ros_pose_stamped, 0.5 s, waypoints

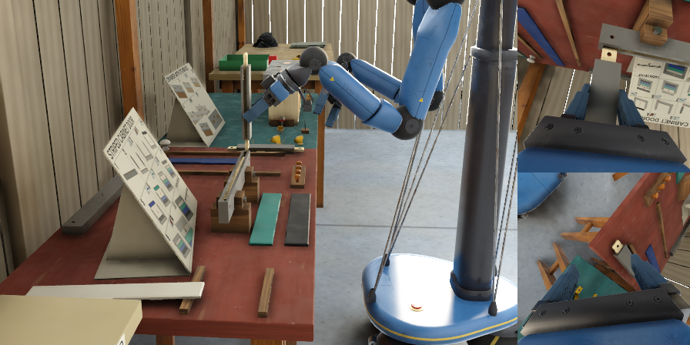R 392 -188 105, 35 48 -80, 40 69 60, 94. L 594 308 219, 77 1 -64, -1 100 0, 49. Base. Camera 403 1893 555, 10 -95 -30, -99 -10 -1
right_pose: {position: {x: 0.3921, y: -0.1880, z: 0.1048}, orientation: {x: 0.256, y: 0.913, z: 0.296, w: 0.111}}
right_gripper: {position: 0.0940}
left_pose: {position: {x: 0.5945, y: 0.3084, z: 0.2194}, orientation: {x: -0.003, y: 0.907, z: 0.002, w: 0.422}}
left_gripper: {position: 0.0493}
base: {forward: 0.0000, left: 0.0000, turn_left: 0.000}

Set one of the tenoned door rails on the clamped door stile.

right_pose: {position: {x: 0.3922, y: -0.1882, z: 0.1050}, orientation: {x: 0.256, y: 0.913, z: 0.296, w: 0.111}}
left_pose: {position: {x: 0.6012, y: 0.3085, z: 0.2153}, orientation: {x: -0.001, y: 0.906, z: 0.004, w: 0.423}}
left_gripper: {position: 0.0395}
base: {forward: 0.0000, left: -0.0001, turn_left: 0.000}
